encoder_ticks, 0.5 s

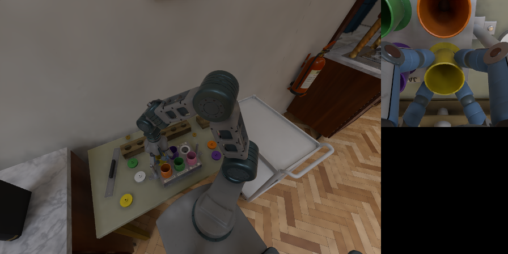R joints 62 -102 19 115 0 46 -4, 405 76 97, 0 0 -100, 72 69 0, 40, tips 0 -30 157, 30 0 158, 0 29 158, -29 0 158. Torso joints 583. Base. Camera 8 125 752, 57 -32 -76, -49 -87 0
2758,887,2260,3362,2045,2569,2001,40,0,-30,157,30,0,158,0,29,158,-29,0,158,583,0,0,2048

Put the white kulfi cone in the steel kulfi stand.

2758,887,2262,3362,2045,2568,2001,68,0,-43,158,43,0,158,0,44,158,-43,0,158,583,0,0,2048
